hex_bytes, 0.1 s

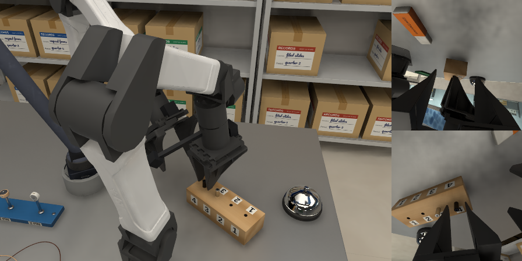R 18 484 514, 15 98 10, -57 1 82, 32. L -49 476 580, 49 71 -51, 72 0 69, 75. Camera 544, 0 56 83, 100 0 0

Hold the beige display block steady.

800800800800800800C23800800800800800800000
